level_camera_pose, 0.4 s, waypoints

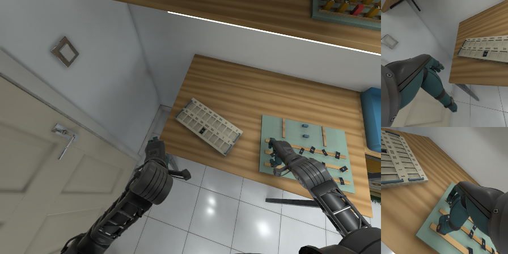R 355 686 165, -2 100 1, 8 -1 100, 29, tips 16 17 107, 16 77 107, 6 44 74, -10 40 66. L -101 578 129, 0 100 0, 27 0 -96, 96, tips 15 12 123, 21 -106 124, 4 -106 125, -13 -107 122. Base. Head -15 66. Camera 757, 0 92 40, 100 0 0
R589671291498600501508499600029t500500500i500500500m500500500r500500500 L475644282500600500527500404096t500500500i500500500m500500500r500500500 B500500500 E500500

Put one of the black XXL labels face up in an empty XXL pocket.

R625678275499600501504499600029i500501501
